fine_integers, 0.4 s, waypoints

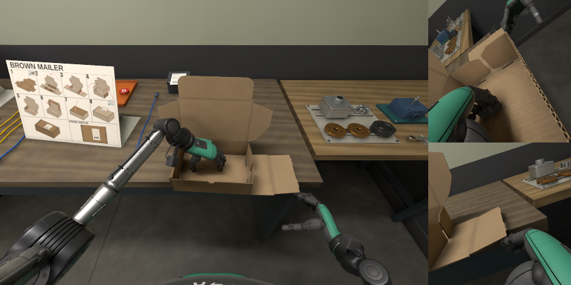R 317 -238 -2, 44 69 -58, 87 -48 8, 96, tips 16 -12 123, 21 105 124, 4 106 125, -13 107 122, -28 104 102. L 457 24 17, 0 -1 -100, -8 100 -1, 75, tips 15 -2 124, 21 -92 125, 4 -91 125, -13 -93 122, -27 -92 108. Base. Head 0 46. Camera 91 1 552, 68 0 -74, 0 -100 0
31655,-23841,-243,-21170,-13078,-11505,9600,1556,-1221,12301,2081,10545,12430,392,10607,12528,-1251,10674,12161,-2813,10439,10220,45717,2437,1682,-1235,31352,-175,7497,1505,-176,12417,2137,-9221,12522,426,-9125,12517,-1279,-9277,12192,-2747,-9221,10814,0,0,0,-14,7987

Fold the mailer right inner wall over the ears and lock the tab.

32749,-22931,5585,-20074,-15586,-10860,9564,1551,-1222,12336,2151,10585,12437,396,10614,12529,-1256,10666,12164,-2816,10434,10224,45592,2484,349,-1247,31487,-5,7660,1539,-501,12470,2118,-9203,12527,320,-10174,12617,-1276,-9294,12191,-2869,-9388,10782,8,-2,0,-17,7986
